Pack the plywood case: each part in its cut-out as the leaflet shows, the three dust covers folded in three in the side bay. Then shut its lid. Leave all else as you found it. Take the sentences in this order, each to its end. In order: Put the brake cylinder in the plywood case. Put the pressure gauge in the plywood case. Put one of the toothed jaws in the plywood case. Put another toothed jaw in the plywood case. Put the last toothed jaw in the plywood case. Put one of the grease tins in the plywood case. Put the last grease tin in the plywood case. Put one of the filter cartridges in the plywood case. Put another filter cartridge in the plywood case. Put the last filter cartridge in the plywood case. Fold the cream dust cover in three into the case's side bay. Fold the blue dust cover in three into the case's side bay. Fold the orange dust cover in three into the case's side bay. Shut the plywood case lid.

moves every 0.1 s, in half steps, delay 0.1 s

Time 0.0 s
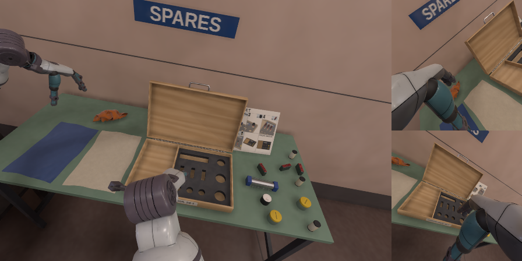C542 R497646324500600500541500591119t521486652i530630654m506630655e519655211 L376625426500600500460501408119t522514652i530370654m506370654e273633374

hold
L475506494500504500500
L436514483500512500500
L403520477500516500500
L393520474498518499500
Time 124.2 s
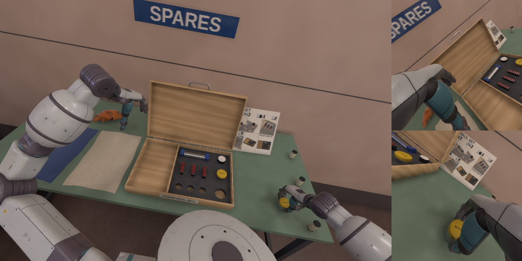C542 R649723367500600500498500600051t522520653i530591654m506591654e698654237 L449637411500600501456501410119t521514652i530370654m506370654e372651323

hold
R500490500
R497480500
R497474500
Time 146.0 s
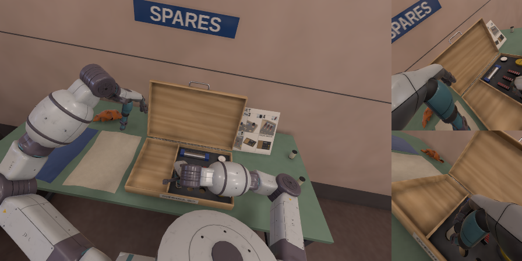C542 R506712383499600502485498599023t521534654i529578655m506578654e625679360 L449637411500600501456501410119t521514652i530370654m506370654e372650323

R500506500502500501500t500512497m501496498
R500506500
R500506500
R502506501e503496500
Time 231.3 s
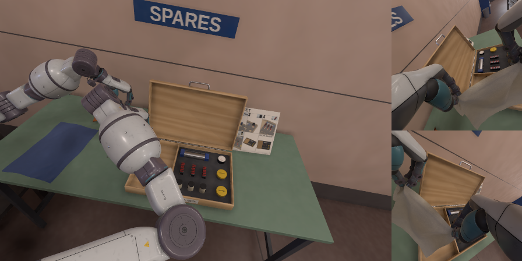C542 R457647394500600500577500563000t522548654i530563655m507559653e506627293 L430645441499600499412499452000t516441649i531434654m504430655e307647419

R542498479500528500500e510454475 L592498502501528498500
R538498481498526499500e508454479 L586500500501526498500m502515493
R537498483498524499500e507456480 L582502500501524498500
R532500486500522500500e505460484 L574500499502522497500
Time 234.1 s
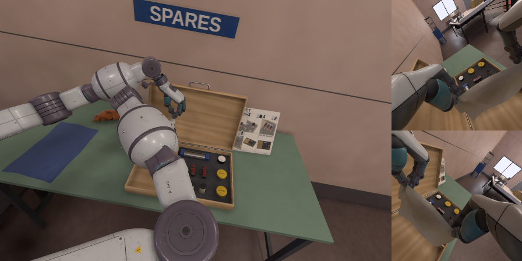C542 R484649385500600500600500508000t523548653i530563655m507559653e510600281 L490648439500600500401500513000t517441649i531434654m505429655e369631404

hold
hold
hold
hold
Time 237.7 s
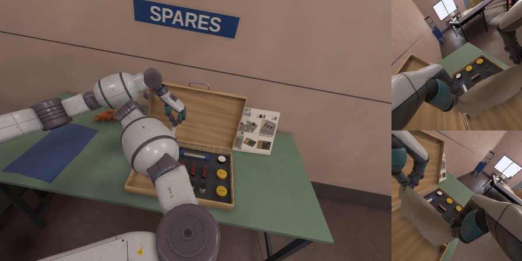C542 R484663384500600500600500508000t523548653i530563655m507559653e510603281 L490662439500600500401500512000t517441649i531434654m505429655e365640404

R465538504e494510525 L464538506
R458544504e492514531 L458544504
R455548504e492518531 L454546506
R454544506 L453542508
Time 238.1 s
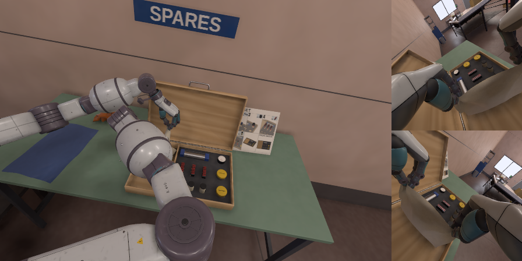C542 R478671385500600500600500508000t523548653i530563655m507559653e509605285 L484670439500600500401500512000t517441649i531434654m505429655e359647406

R454548506 L453546508
R454548506 L453550508
R454548506 L454548506
R455548504e485502538 L454546506e450530508
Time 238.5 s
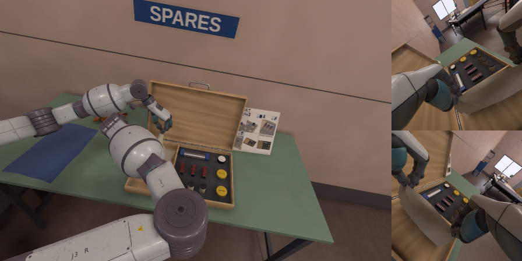C542 R468681386500600500600500508000t523548653i530563655m507559653e507610292 L474679440500600500401500512000t517441649i531434654m505429655e348656408

R455548504e480484542 L454546506
R454544506e481494540 L451546506
R452546505e481518540 L451548506
R458544504e485526534 L456544506
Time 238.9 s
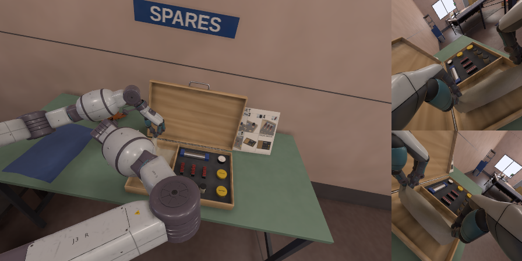C542 R458691388500600500600500508000t523548653i530563655m507559653e503610301 L464689442500600500401500512000t517441649i531434654m505429655e338663409

R475528504e489516522 L475528504
hold
R500498500
L500500497
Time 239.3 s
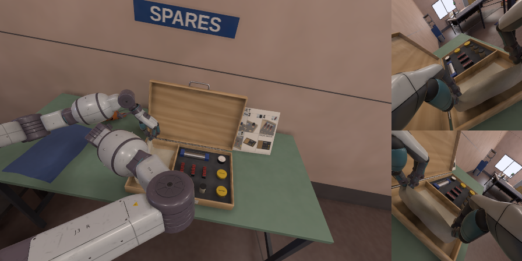C542 R452696389500600500600500508000t523548653i530563655m507559653e500613306 L458695443500600500401500512000t517441649i531434654m505429655e331666409

hold
hold
R499500502
hold
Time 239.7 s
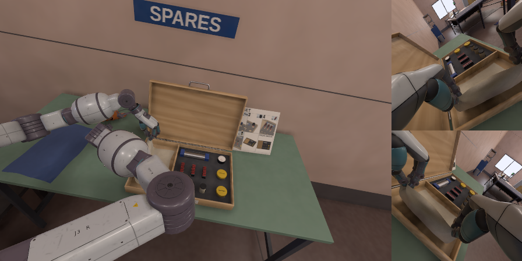C542 R452697388500600500600500508000t523548653i530563655m507559653e500613306 L458695442500600500401500512000t517441649i531434654m505429655e331667409

hold
R500500500
hold
hold
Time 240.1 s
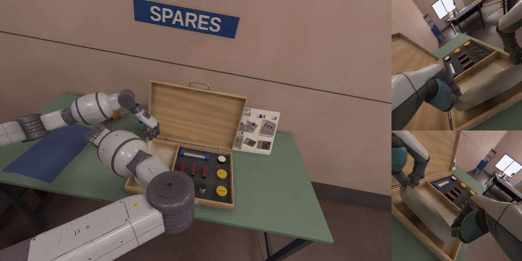C542 R452697388500600500600500508000t523548653i530563655m507559653e500613306 L458695442500600500401500513000t517441649i531434654m505429655e331667409

hold
R517508497 L517510497
R535520496 L535520496
R546528494 L546528494
R546528494 L546528494
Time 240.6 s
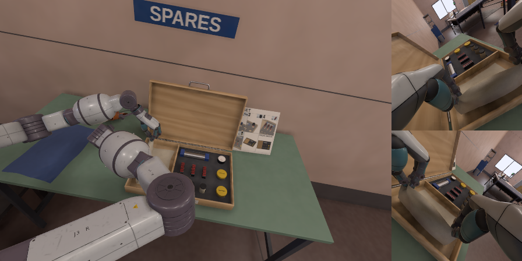C542 R455699388500600500600500508000t523548653i530563655m507559653e502614304 L461697442500600499401500513000t517441649i531434654m505429655e335667408

R546530494e513508475 L546532494
R544532494e512508477 L544532494
R544534494e510514475 L544536494
R546536494e510514475 L545534496
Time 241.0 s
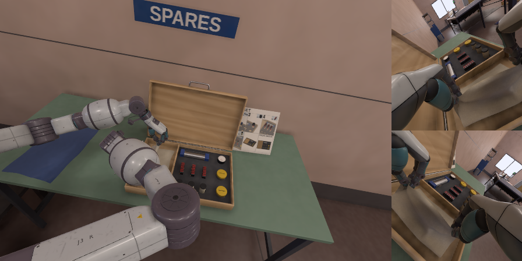C542 R466706387500600500600500508000t523548653i530563655m507559653e505617297 L472705441500600499401500513000t516441649i531434654m505429655e346667404

R544538494e508512481 L542538493
R539542494 L539542494
R535536496 L535534496
R530534497 L531532495
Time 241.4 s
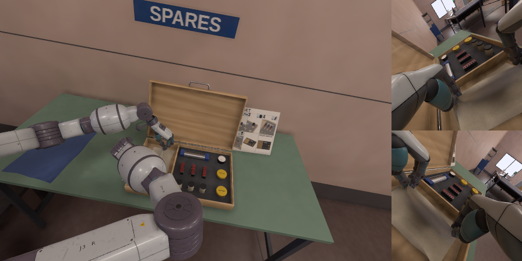C542 R474713386500600500600501508000t523548653i530563655m507559653e506620294 L480712440500600499401500513000t516441649i531434654m505429655e353668401

R525532496 L525532496
R524528498 L524530498
R522526496 L520526500
R517522497 L517522497
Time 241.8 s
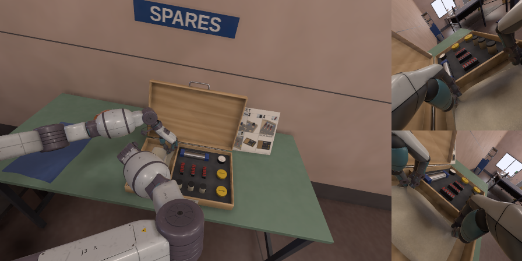C542 R480720385500600500600500508000t523548653i530563655m507559653e507623291 L486719439500600499401500513000t516441649i531434654m505429655e360668397

R511512498 L508512499
hold
hold
hold
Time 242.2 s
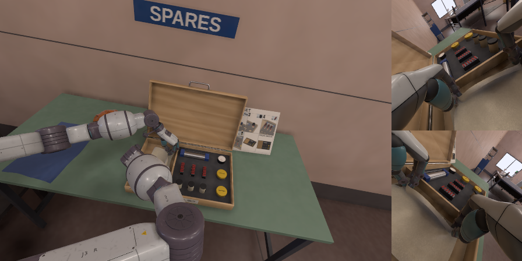C542 R482723385500600500600500508000t523548653i530563655m507559653e508625290 L488721439500600500401500512000t517441649i531435654m505430655e362669396

hold
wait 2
R503502500
Re498494503
hold
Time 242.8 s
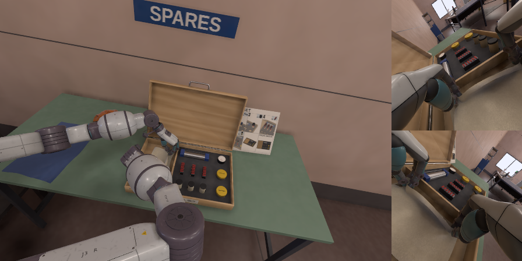C542 R482723385500600500600500508000t523548653i530563655m507559653e508624290 L488721439501600500401501512000t517441649i531435654m505430655e362669396

hold
L504504498
hold
hold
R500502500t503535484i498476488m500494496 Lt509477489i498519491m501513494
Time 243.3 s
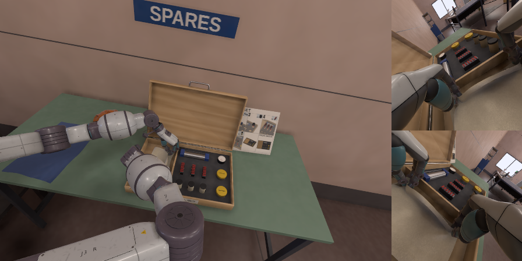C542 R482723385500600500600500508000t523548653i530563655m507559653e508624290 L488721439501600500401501512000t517441649i531435654m505430655e362668396

Rt501516493i499495497m499505499 Lt507495497i498505496m501503497
Rt499494499i500511500m499515501 Lt504517503i498490500m500491500
Rt499485500i500517499m500516501 Lt503524504i496482502m500489500
Rt499482501i500517499m500515502 Lt505528504i498482501m500487500
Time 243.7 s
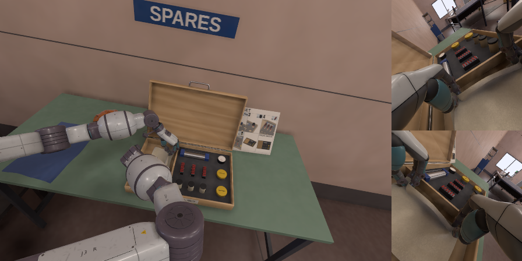C542 R482723385500600500600500508000t522548652i530569655m506565651e508624291 L487721439501600500401501512000t519448650i532430653m506430653e362668396

Rt500488501i500511500m500519503 Lt501515502i498490501m500485502
Rt500497500i500503500m500521504 Lt500504500i498497500m500484502
Rm499520504 Lm500484503
Rm499517503 Lt500498500m500486502
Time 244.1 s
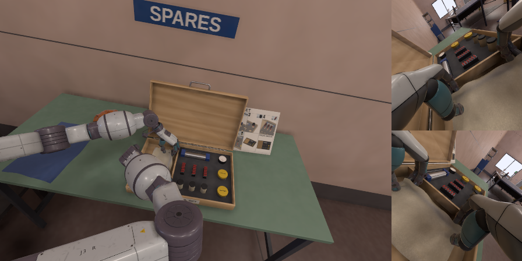C542 R481723385500600500600500508027t521533653i530583655m506579653e507624291 L487721439501600500401501512028t522468653i530417655m506421653e362668396

Ri500499500m500513502 Li500501500
R507500500m500510502 L507498497m501491502
R507496500m500508502 L507496497
R509496501m500506502 L508494496m500494502
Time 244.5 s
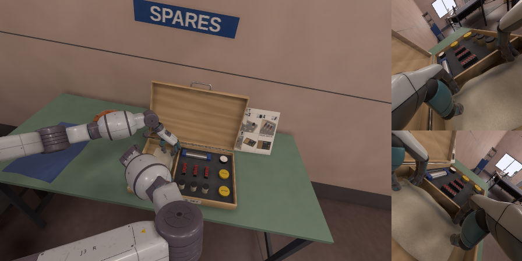C542 R481723385500600500600500508030t521534653i530582654m506587655e507624291 L487721439500600500401500512029t522466653i530418655m506415654e362668396

R507496500m500504501 L506492495m500495502
R507494500m500503501 L505492496
R506492499m500502501 L504492498m500497502
R506486499m500501501 L504486498
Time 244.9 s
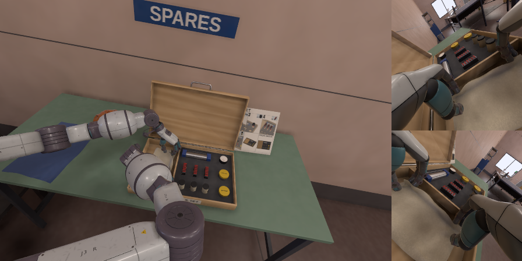C542 R482721385500600500600500508030t521534653i530582654m506587655e508623290 L488720439500600500401500512030t522466653i530418655m506414655e362668396

R506476499m500500501 L507474497m499499501
R504466501m500499500 L506466499m499500500
R503464500m500496499e503478492 L504464498m500503499
R497454500m500495498e501470498 L497452500m500505498
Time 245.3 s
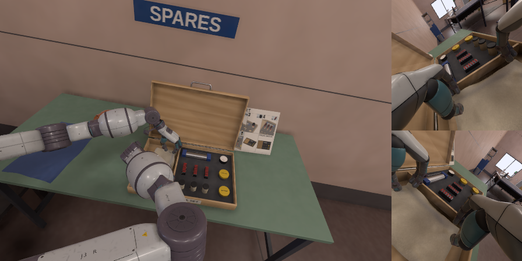C542 R483716385500600500600500508030t521534653i530582654m506587656e508622289 L489715439500600500401500513030t522466653i530418655m505413656e363666397

R492436501m500496499 L492434501e486474522
R489422502 L486422502m500503499
R487416501 L488416503
R491436499 L491436499
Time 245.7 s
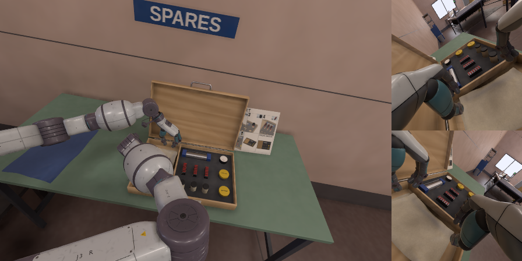C542 R481700385500600500600500508027t521534653i530582654m506582655e509613287 L487698439500600500401500513028t522466653i530418655m506418654e360659401

R497468500 L497470500
hold
hold
hold
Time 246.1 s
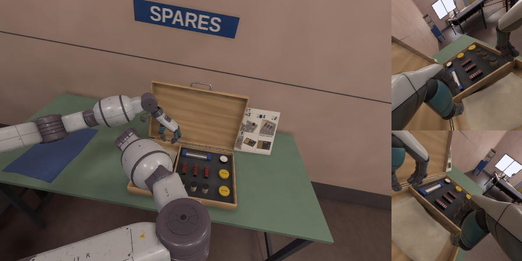C542 R481696385500600500600500508027t521534653i530582654m506582655e509612287 L486695439500600500401500513028t522466653i530418655m506418654e360658402

L498498499
R498498499
R497498498
hold
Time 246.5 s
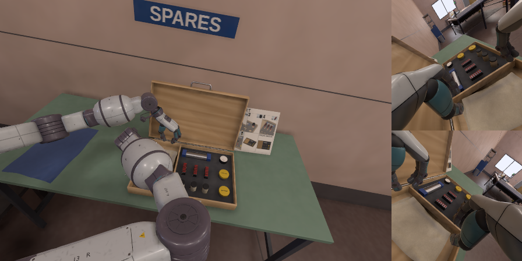C542 R480696385500600500600500508027t521534653i530582654m506582655e509611287 L486694439500600500401500513028t522466653i530418655m506418654e359658402

hold
hold
hold
R486482502t500496500i500504500m500504500 L484482501t500503500i500496500m500496500
R470466503500498500500t500492500i500508500m500507500e495476511 L468466504502498501500t500507500i500493500m500493500
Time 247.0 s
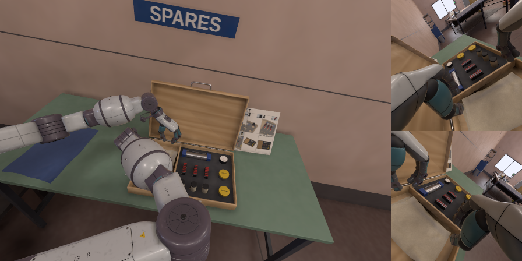C542 R479695385499600500600501508029t521533653i530583654m506583655e509611287 L485693439500600500401500513029t522467653i530418655m506417654e358658403

R462458505501496498500t500489500i500511500m500510500 L455458507t500510500i500490500m500490500
R461462506498496499500t500489500i500511500m500511500 L451464506500496500500t500511500i500489500m500489500
R460472504497494500500t500489500i500511500m500511500 L449472505498494499500t500511500i500489500m500489500
R461478506500494500500t500489500i500511500m500511500 L448478507498492499500t500512500i500489500m500489500
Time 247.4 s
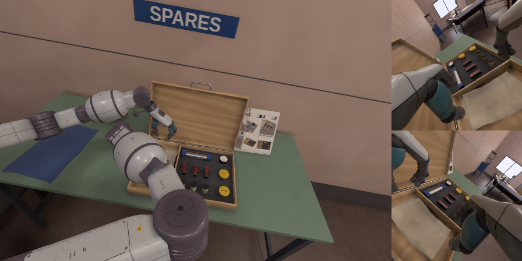C542 R472687386500600500599500511052t521522653i530595655m506594655e508607290 L476686440500600501400500510051t521477653i530406655m506406654e351658406

R458486507500492500500t500488500i500511500m500511500 L443486508499492502500t500512500i500489500m500489500
R455488507500490500500t500491500i500509500m500509500e489488522 L435490508499492502500t500510500i500491500m500491500
R453490508500488500500t500494500 L430490508499490502500i500494500m500494500
R451490509500486500500 L423488511499486502500e422512520
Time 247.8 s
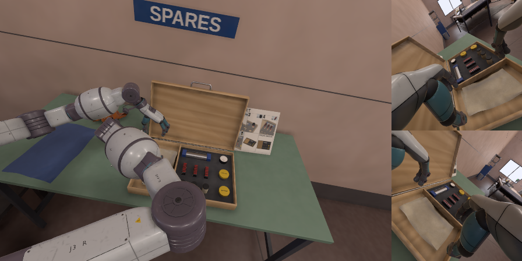C542 R462684387501600501598499518079t521508653i530608655m506608655e505604295 L462682442500600501400500503079t521492653i530393655m506392654e335661410

R449494510499484502500e490496525 L417496509497484500500e416516518
R449492513499482502500e486488527 L413494511497482500500
R448488517500480500500 L409486513500480500500
R448496514500478500500 L401496510499478502500
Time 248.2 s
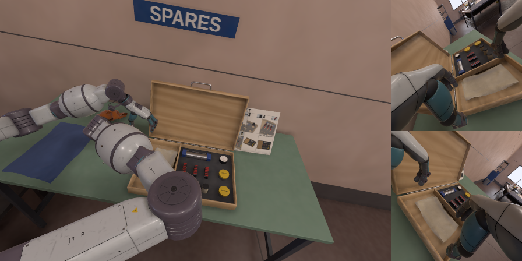C542 R452682390500600500596500529080t521507653i530609655m506608655e503603299 L446681444500600501400500491080t521492653i530392655m506392654e321663413

R446496517500478500500 L400496509499478502500
R446494520500478500500e485492528 L400494509499476502500
R445496522500476500500e485492528 L400496509499476502500
R444496523500476500500e486492527 L397496509499474502500
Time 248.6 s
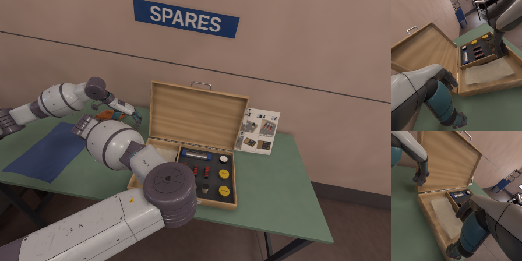C542 R441681393501600500590500545080t521507653i530609655m506608655e500603305 L425680445500600501403500474080t521492653i530392655m506392654e300666412

R442496525500474500500e485496528 L395496508499474502500
R443494528502474501500e482496529 L395494508500476500500
R441500527499476502500e478500534 L398502505499476502500
R442496529500478500500e478496534 L399496506500476500500
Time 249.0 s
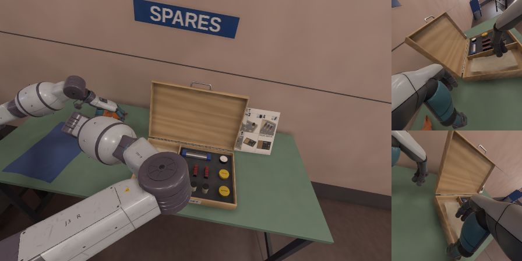C542 R429681399501600500580500561080t521507653i530609655m506608655e496602311 L403679446500600501410500457080t521492653i530392655m506392654e279666410

R442500529502478501500e474500536 L400502505497476500500
R442500529502478501500e477498532 L402502506497476500500
R439500533502476501500e471498536 L405500505499478502500
R435504535500476500500e468502541 L404504507499478502500
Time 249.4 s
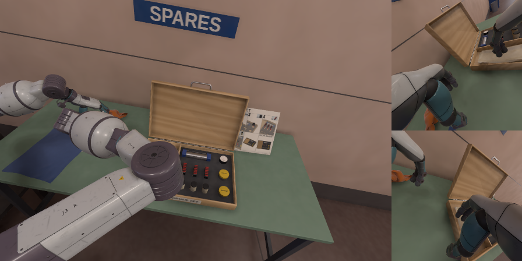C542 R416680405501600500569500573080t521507653i530609655m506608655e490601319 L382679447500600500419501441080t521492653i530392655m506392654e259662404

R432508540500476500500e467506543 L400508509499476502500
R428510545502476501500e463510545 L395510513500474500500
R426516548502476501500e458516548 L392516513500474500500
R424518551502474501500e455516549 L390518512499474502500
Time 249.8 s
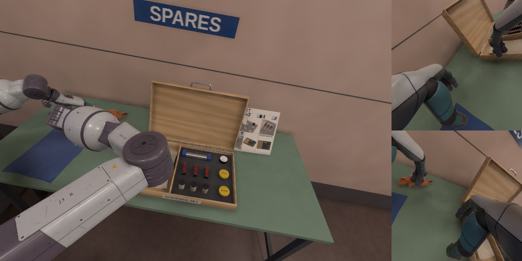C542 R399683415501600500553500585080t521507653i530609655m506608655e480602331 L357681449500600500433501426080t521492653i530392655m506392654e234653392

R424522554502474501500e453518548 L392520513499474502500
R504498495500502500500e502498497 L499498502500500500500 B500500500
Re525494476
hold
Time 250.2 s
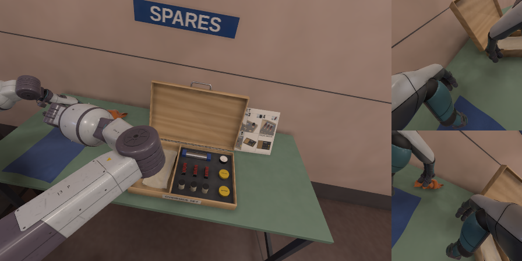C542 R396683417501600500549500587080t521507653i530609655m506608655e476604335 L355682450501600500435501424081t521493653i530392655m506392654e231651391

hold
hold
L502502501
Le496488502
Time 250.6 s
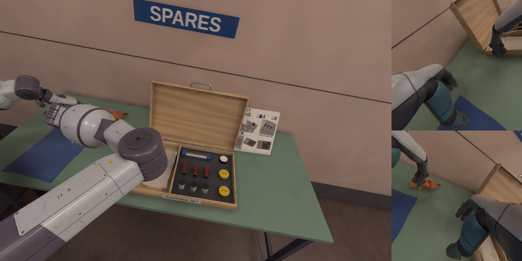C542 R396683417501600500549500587080t521507653i530609655m506608655e478603333 L354681450501600500435501424081t521493653i530392655m506392654e231651390

Le492472504
Le489460505
Le490460503
Le493464503
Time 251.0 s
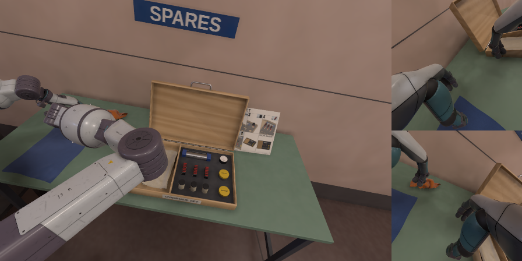C542 R396683417501600500549500587080t521507653i530609655m506608655e478603333 L354682450501600500435501424081t521493653i530392655m506392654e229644392

Le493466503
Le493468503
Le493468503
Le498470503
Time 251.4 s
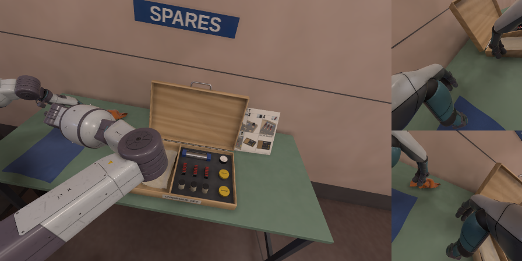C542 R396683417501600500549500587080t521507653i530609655m506608655e478603333 L354682450501600500435501424081t521493653i530392655m506392654e228637392

Le496474502
L500498500e494472501
Le494474501
Le499476502
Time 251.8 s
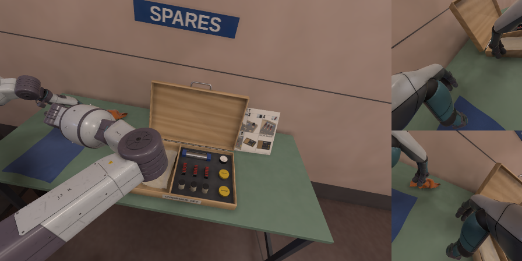C542 R396683417501600500549500587080t521507653i530609655m506608655e478603333 L355681450501600500435501424081t521493653i530392655m506392654e228633393

Le499478502
Le499476502
Le499478502
Le499478502
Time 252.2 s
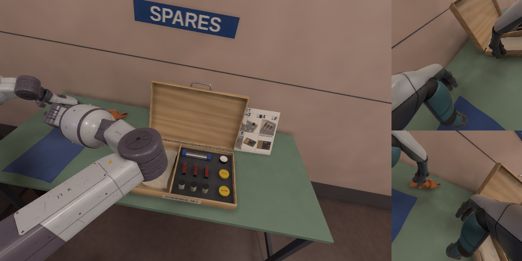C542 R396683417501600500549500587080t521507653i530609655m506608655e478603333 L355682450501600500435501424081t521493653i530392655m506392654e228627393

Le497478500
Le497478500
hold
Le503480502
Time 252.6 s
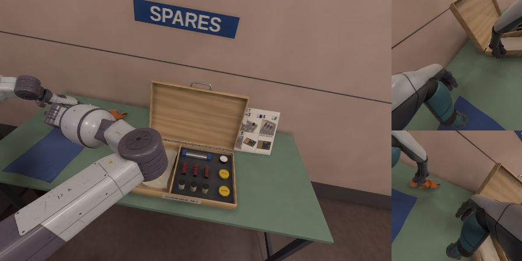C542 R396683417501600500549500587080t521507653i530609655m506608655e478603333 L355681449501600500435501424081t521493653i530392655m506392654e227623393

Le503474502
L499498502
Le502480501
Le502476501
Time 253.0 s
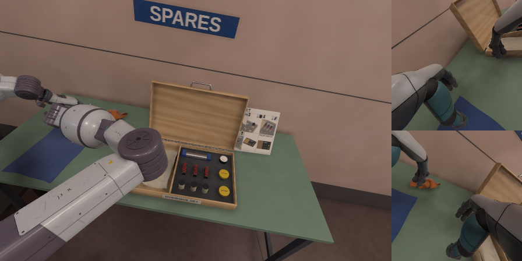C542 R396683417501600500549500587080t521507653i530609655m506608655e478603333 L354682449501600500435501424081t521493653i530392655m506392654e228618393

Le502476501
Le502476501
hold
Le503478502
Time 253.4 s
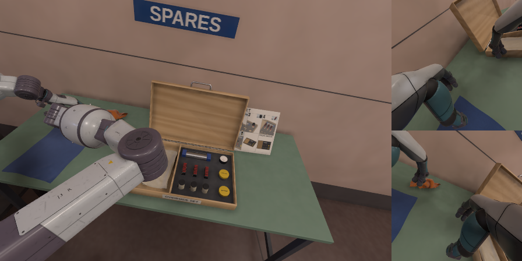C542 R396683417501600500549500587080t521507653i530609655m506608655e478603333 L354682450501600500435501424081t521493653i530392655m506392654e228614394

Le503474502
Le503474502
Re500500500 L500500500e504476501
Le507472500
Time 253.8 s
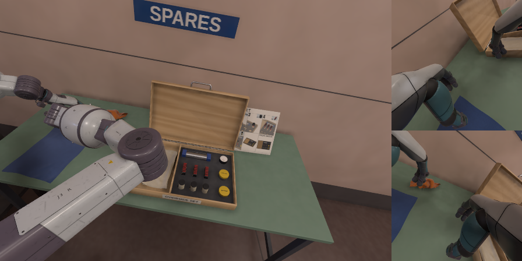C542 R396683417501600500549500587080t521507653i530609655m506608655e478603333 L355682449501600500435501424081t521493653i530392655m506392654e228610394

Le509472501
Le509472501
Le509470501
L500498500e507468500
